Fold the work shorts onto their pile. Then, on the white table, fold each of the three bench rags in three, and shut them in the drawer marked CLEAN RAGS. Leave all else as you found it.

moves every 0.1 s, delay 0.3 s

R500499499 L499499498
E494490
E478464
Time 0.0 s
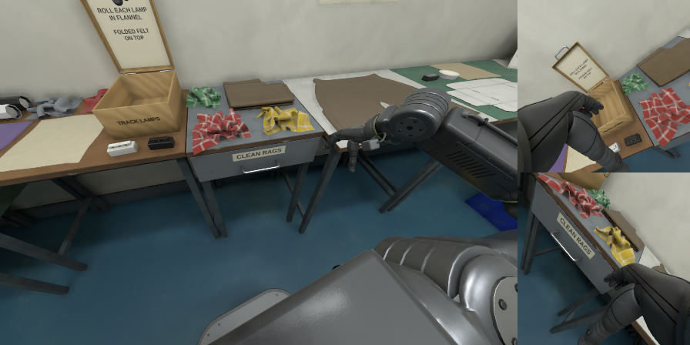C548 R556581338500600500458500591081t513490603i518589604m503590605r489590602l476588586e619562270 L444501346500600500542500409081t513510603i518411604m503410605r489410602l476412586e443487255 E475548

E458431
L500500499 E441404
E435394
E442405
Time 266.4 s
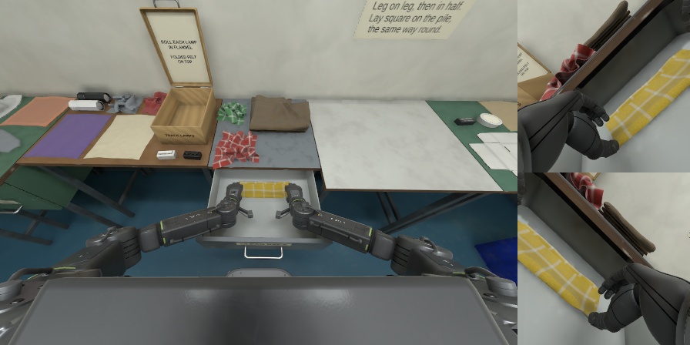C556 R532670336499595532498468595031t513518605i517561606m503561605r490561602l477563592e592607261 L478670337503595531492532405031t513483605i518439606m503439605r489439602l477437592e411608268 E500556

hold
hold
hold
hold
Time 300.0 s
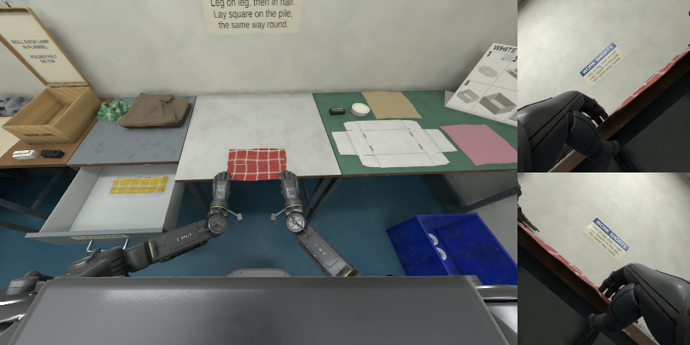C556 R524652343491560580494420560036t513515604i518563605m503564605r490563602l476566592e570622236 L468652343503560580498580440036t513484605i518436605m503436606r489437603l477435592e409611257 E500556

Rm501499500 Li500502500m501502499
Ri500498500m501498500 Lm501503499
Li500503500
hold
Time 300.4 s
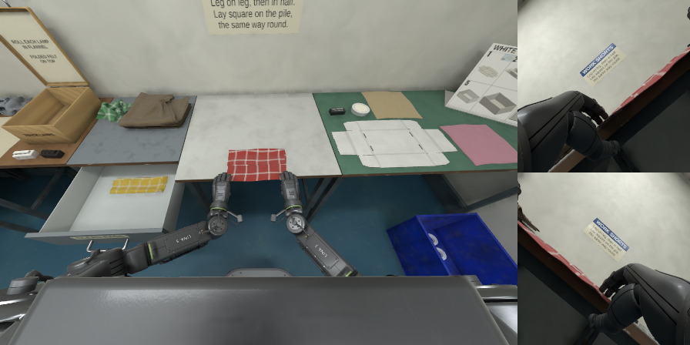C556 R524652342491560580494420560037t513515604i517564605m503565605r490563602l476566592e570622235 L468652341503560580498580440036t513484605i518435605m503435606r489437603l477435592e408611256 E500556

hold
R500497500t500505500i500494499m500494499r500495500l500495500 L500497500t500495500i500507500m499505500r500506500l500505500
R500493501i500494500 L500493501
R500492503m499494500r500494500l500495500 L500492503501500500500t500495500m500505500r500506500
R500492505501501500500t500504500i500495500m499495500r500494500l500495500 L501492504t500495500i500508499m500505500r500506500l500505500
R500493506t500504500i500494500m500495500r500494500l500495500 L501493505502500500500t500495500i500507500m500505500r500506500l500505500
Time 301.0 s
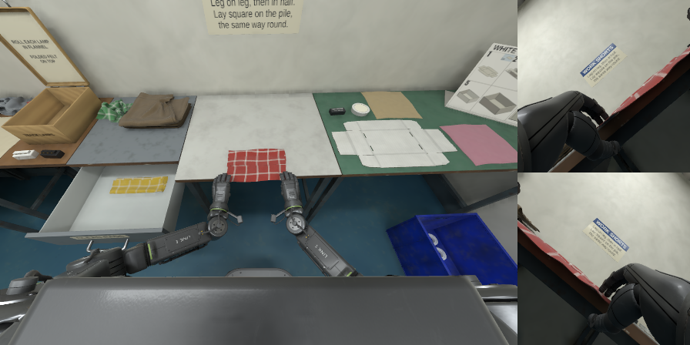C556 R524652342491560580494420560032t513517604i517562605m504562605r490561602l476563592e570622235 L468652341503560580498580440032t513482605i518438606m503437605r489440603l477437592e408611256 E500556

R500494505i500494500m500495500r500494500l501495500 L502494505t500495500i500506500m500505500r500506500l500505500
R499496503501500500500t500504500i500495500m500495500r500494500l501494500 L501495504t500496500i500506500m500505500r500506500l500505500
R499496501t500504500i500494500m500495500r500494500l500495500 L501496502t500495500i500507500m500505500r500506500l500505500
R499496500t500504500i500494500m500495500r500494500l500495500 L501496500t499495500i500506500m500505500r500506499l500505500
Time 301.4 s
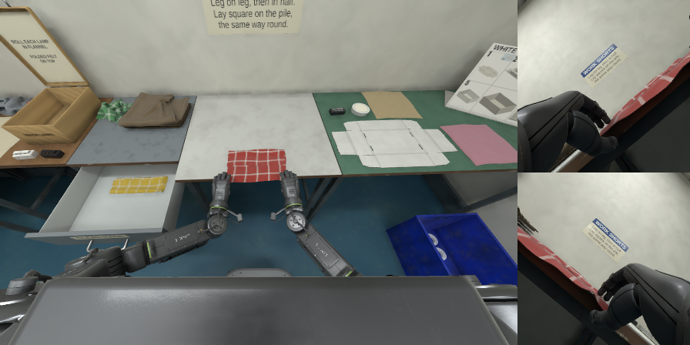C556 R524649344492560580494420559021t513522604i517555606m503556605r490554602l476557592e569622235 L468649342503559580498580441019t513476605i518446606m503444605r489447603l477443592e408611257 E500556

R500496499t500504500i500494500m500495500r500494500l500495500 Lt499495500i500507500m500505500r501506499l500505500
Rt500504500i500494500m500495500r500494500l500495500 L500497498t500495500i500507499m500505500r501506500l500505500
R500497498t500505500i500494499m500495500r500494500l500495500 L500497498t500495500i500507498m500505500r500505500l500505500
Rt500505500i500493499m500495500r500494499l500495500 L501497497t500494500i500507498m500506500r500505500l500506500
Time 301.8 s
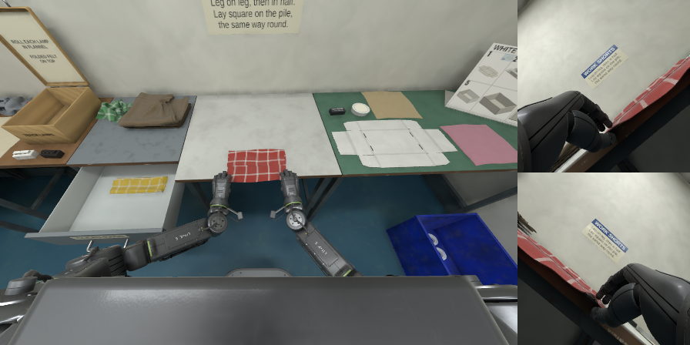C556 R523648345492559580494419559010t513526604i517548606m503550605r489546603l477551592e569622235 L468648343503559581498581441007t513471605i518453606m503450605r489454602l477449592e408611257 E500556

R500498497t500505500i500494498m500495500l500494500 L501498497t500492499i499503499m500506500l500506500
Rt500506500m500494500l500495500 Lt500491499m500506500l500505500
R500499498t500507499m500494499 Li499504499m500502499
Rt500506498i500497499m501496498 Lt501486496i499508497m500503498
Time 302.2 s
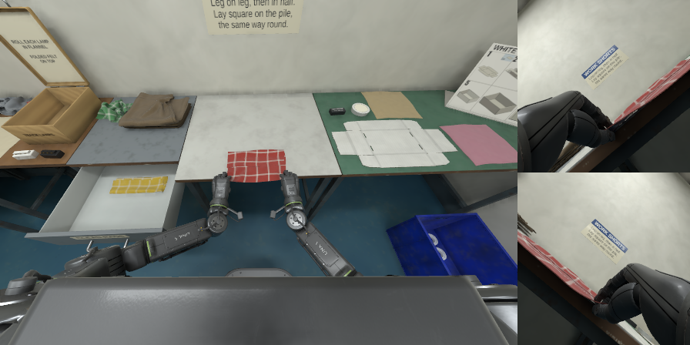C556 R523648344492559580494419559001t513530605i518543606m503544606r489539602l477544592e569622235 L468648342503559581498581441000t512468606i519457606m503456606r489461602l477456592e407610257 E500556

Rt501513496i499493498m501494497 Lt502479493i499513495m501506497
Rt501518493i499490496m501493496 Lt502478492i498514494m501507497
Rt501520493i498489496
hold
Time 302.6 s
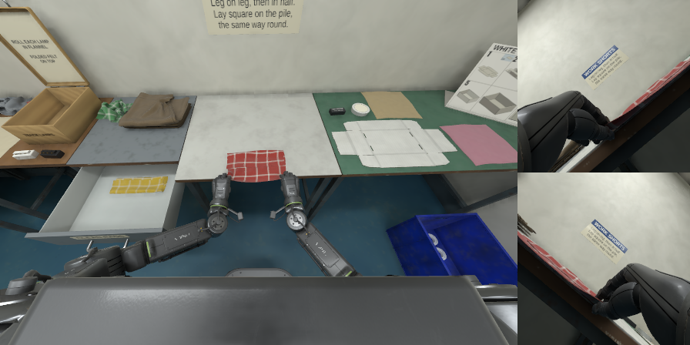C556 R523647344492559580494419559000t513531606i518543606m503543607r489538602l477540592e569622235 L469647342503559581498581441000t512466606i518456606m503458606r490462602l477460592e407610257 E500556

hold
hold
R500495502497501499500 L499494502497499500500
R500489505493501499500e487503495 L499489504493498500500
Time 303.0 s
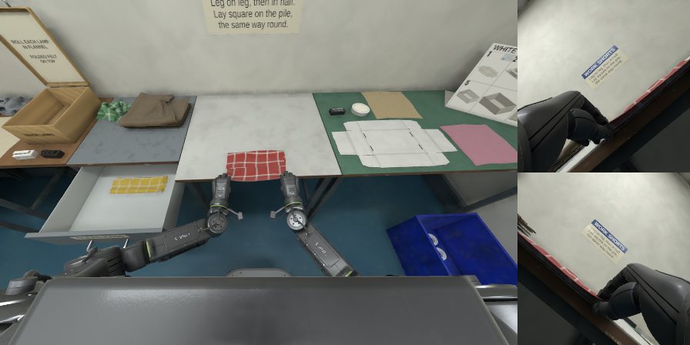C556 R523647344492559580494419559000t512532605i516543606m503542607r489538602l477540592e569622235 L469647342503559581498581441000t510464605i515456606m503458606r490462602l477460592e407610257 E500556

R500482510488502499500e488503500 L499482508488498500500
R500476513485502499500 L500478510484498500500
R499475515482501499500m501493497 L500477513481499500500
R499479516480499498500 L501478515480500501500
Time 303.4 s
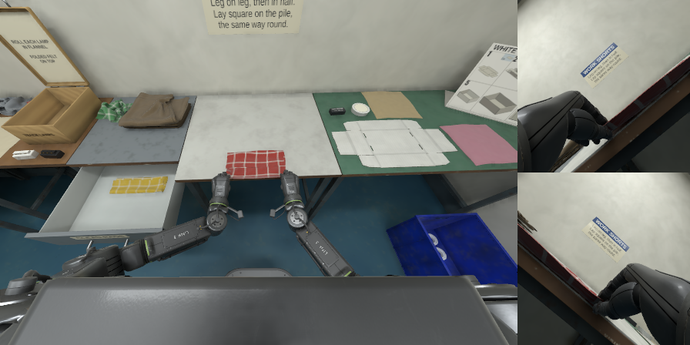C556 R524645345493564576494423564000t513532605i516543606m503542606r489538602l477540592e566623234 L468645343502564577499577436000t510465605i515456606m503459606r490462602l477460592e406610258 E500556

R499484516478498498500m501494497 L501481517479500501500
R500487516477498497500 L501484517479501500500
R500489516477499497500 L501487517479501500500
R500491517478499497500 L501490517479501500500e501482531
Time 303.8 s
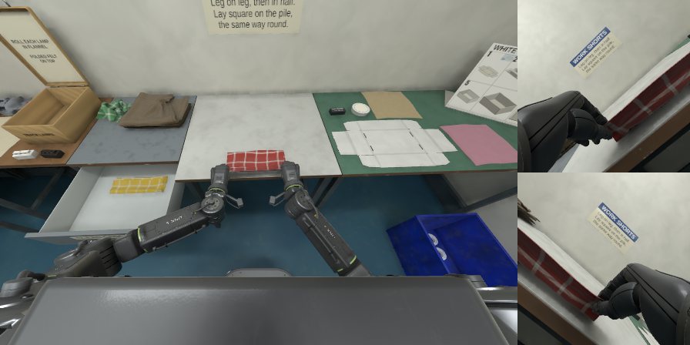C556 R523638351495578562495437578000t513532605i516543606m503541606r489538602l477540592e572621244 L468639348501579562499562421000t510464605i515456606m503459606r490462602l477460592e404606263 E500556

R500492517478500498500 L501491518478500500500
R500494518478500498500 L500493519478500500500
R499495518478500498500 L500495519478500500500
R500497519479499498500 L500497519479500500500
